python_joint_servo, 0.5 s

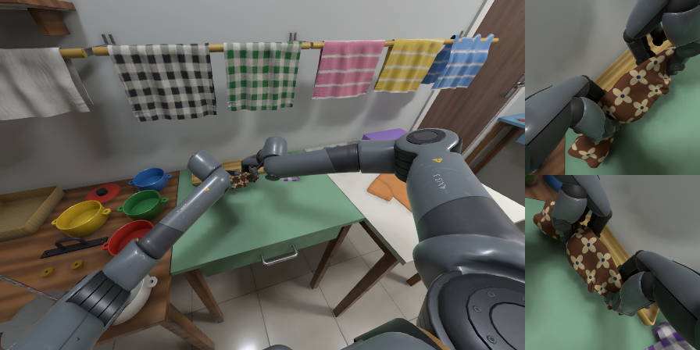R joints 79 62 -94 98 60 -32 47, 680 -143 830, 6 2 -100, 90 43 7, 0, tips 17 42 122, 25 58 124, 6 55 123, -14 43 56. L joints 49 15 -45 82 16 -75 48, 678 -20 828, 6 -1 -100, -99 15 -6, 0, tips 18 -41 121, 25 -59 124, 6 -56 123, -14 -43 56. Torso joints 555. Base. Head -17 40. Camera 132 -25 1319, 73 -23 -64, -30 -95 0
right.servo_j([1.380, 1.087, -1.637, 1.707, 1.050, -0.559, 0.814])
right.gripper.move(0.000)
right.move_thumb(0.017, 0.042, 0.122)
right.move_index(0.025, 0.058, 0.124)
right.move_middle(0.006, 0.055, 0.123)
right.move_ring(-0.014, 0.043, 0.056)
left.servo_j([0.853, 0.266, -0.779, 1.428, 0.287, -1.311, 0.829])
left.gripper.move(0.000)
left.move_thumb(0.018, -0.041, 0.121)
left.move_index(0.025, -0.059, 0.124)
left.move_middle(0.006, -0.056, 0.123)
left.move_ring(-0.014, -0.043, 0.056)
torso.move(0.555)
base.move(0.000, 0.000, 0.000)
head.move(-0.302, 0.699)

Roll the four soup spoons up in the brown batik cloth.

right.servo_j([1.349, 1.107, -1.616, 1.702, 1.049, -0.488, 0.819])
right.move_thumb(0.019, 0.061, 0.113)
right.move_index(0.024, 0.045, 0.119)
right.move_middle(0.006, 0.045, 0.118)
right.move_ring(-0.013, 0.043, 0.056)
left.servo_j([0.897, 0.254, -0.809, 1.407, 0.257, -1.358, 0.822])
left.move_thumb(0.019, -0.049, 0.118)
left.move_index(0.024, -0.053, 0.122)
left.move_middle(0.006, -0.052, 0.121)
left.move_ring(-0.013, -0.042, 0.057)
